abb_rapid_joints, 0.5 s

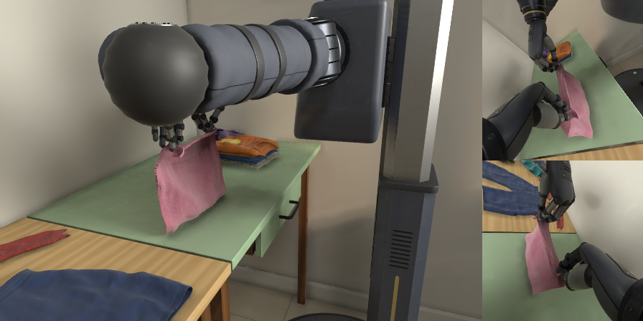R joints 76 19 -74 133 54 -91 62, 351 54 1009, 0 0 -100, 71 70 0, 0, tips 10 51 119, 21 52 124, 2 60 126, -13 50 121, -27 52 109. L joints 80 83 -76 133 112 -62 -33, 352 223 1010, 0 0 -100, -20 98 0, 1, tips 15 -39 125, 21 -54 127, 4 -55 126, -13 -47 122, -28 -49 110. Torso joints 685. Base. Camera -75 823 1201, 39 -87 -31, -92 -40 -4
T_ROB_R: MoveAbsJ [76.3,18.7,-74.4,133.0,54.0,-90.7,62.4], vmax, fine, tool0;
T_ROB_R: g_MoveTo 0.0;
T_ROB_R: Set_thumb [10.2,50.6,119.0];
T_ROB_R: Set_index [21.0,51.7,123.9];
T_ROB_R: Set_middle [2.0,59.9,126.4];
T_ROB_R: Set_ring [-13.1,50.5,121.5];
T_ROB_R: Set_little [-27.2,52.0,109.1];
T_ROB_L: MoveAbsJ [80.4,83.1,-75.5,132.6,111.8,-62.3,-32.9], vmax, fine, tool0;
T_ROB_L: g_MoveTo 0.7;
T_ROB_L: Set_thumb [14.7,-38.8,125.3];
T_ROB_L: Set_index [21.1,-54.4,126.7];
T_ROB_L: Set_middle [4.2,-54.7,125.8];
T_ROB_L: Set_ring [-13.0,-47.5,121.5];
T_ROB_L: Set_little [-27.8,-48.9,109.6];
Set_torso [684.8];
Set_base [0.0,0.0,0.0];

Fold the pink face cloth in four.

T_ROB_R: MoveAbsJ [72.2,21.3,-75.3,127.2,50.3,-85.2,54.8], vmax, fine, tool0;
T_ROB_R: Set_thumb [19.9,76.9,102.3];
T_ROB_R: Set_index [19.6,33.8,114.2];
T_ROB_R: Set_middle [4.5,43.3,118.7];
T_ROB_R: Set_ring [-13.0,49.9,121.2];
T_ROB_R: Set_little [-27.1,52.0,109.1];
T_ROB_L: MoveAbsJ [77.3,77.5,-77.5,125.2,108.6,-60.4,-36.2], vmax, fine, tool0;
T_ROB_L: g_MoveTo 0.0;
T_ROB_L: Set_thumb [21.5,-83.6,98.6];
T_ROB_L: Set_index [19.0,-27.4,112.5];
T_ROB_L: Set_middle [4.9,-41.4,119.1];
T_ROB_L: Set_ring [-13.0,-47.3,121.5];
T_ROB_L: Set_little [-27.7,-49.8,109.5];
